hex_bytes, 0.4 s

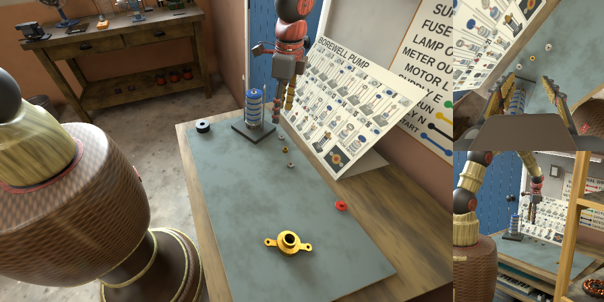R 132 396 539, -1 100 1, -48 0 -88, 65. Base. Camera 555, -5 72 69, 100 8 0

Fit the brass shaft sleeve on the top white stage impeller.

9A28A9B467FA7FB97A821800800800
